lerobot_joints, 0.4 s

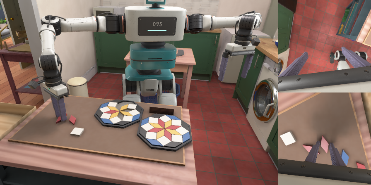R joints 100 75 -118 91 -87 71 -118, 429 -480 27, 0 0 -100, -73 -68 0, 38. L joints 116 81 -108 123 -82 94 -127, 350 360 166, 0 0 -100, 20 -98 0, 128. Torso joints 254. Base. Camera 1180 -199 545, -88 9 -48, 10 100 1
{"right_j1.pos": 99.6, "right_j2.pos": 74.7, "right_j3.pos": -117.8, "right_j4.pos": 90.8, "right_j5.pos": -87.4, "right_j6.pos": 71.4, "right_j7.pos": -117.8, "right_grip.pos": 29, "left_j1.pos": 116.4, "left_j2.pos": 81.0, "left_j3.pos": -107.9, "left_j4.pos": 122.9, "left_j5.pos": -82.1, "left_j6.pos": 94.5, "left_j7.pos": -127.0, "left_grip.pos": 100, "t1.pos": 254.1, "forward.pos": 0.0, "left.pos": 0.0, "turn_left.pos": 0.0}

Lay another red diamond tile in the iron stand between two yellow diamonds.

{"right_j1.pos": 99.5, "right_j2.pos": 74.7, "right_j3.pos": -117.8, "right_j4.pos": 90.8, "right_j5.pos": -87.5, "right_j6.pos": 71.3, "right_j7.pos": -117.8, "right_grip.pos": 18, "left_j1.pos": 116.4, "left_j2.pos": 81.0, "left_j3.pos": -107.9, "left_j4.pos": 122.9, "left_j5.pos": -82.1, "left_j6.pos": 94.5, "left_j7.pos": -127.0, "left_grip.pos": 100, "t1.pos": 254.1, "forward.pos": -0.2, "left.pos": 0.0, "turn_left.pos": 0.0}
